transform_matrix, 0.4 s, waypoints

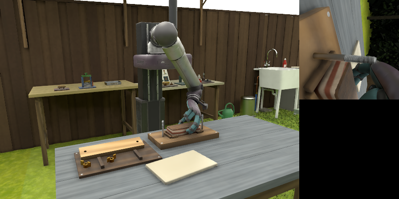R 406 -48 52, 0 -70 -71, 100 0 0, 72, tips 15 3 125, 24 90 126, 6 90 126, -10 40 65, -21 39 60. Base. Camera 1225 -573 397, -90 39 -21, 40 92 -2
matrix: 0.002 1.000 0.002 0.406 0.710 0.000 -0.704 -0.048 -0.704 0.003 -0.710 0.052; gripper: 0.072; thumb: 0.015 0.003 0.125; index: 0.024 0.090 0.126; middle: 0.006 0.090 0.126; ring: -0.010 0.040 0.065; little: -0.021 0.039 0.060
base: 0.000 0.000 0.000

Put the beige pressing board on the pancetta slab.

matrix: -0.008 1.000 -0.020 0.407 0.741 -0.008 -0.672 -0.054 -0.672 -0.020 -0.741 0.114; index: 0.023 0.091 0.126; ring: -0.010 0.040 0.066
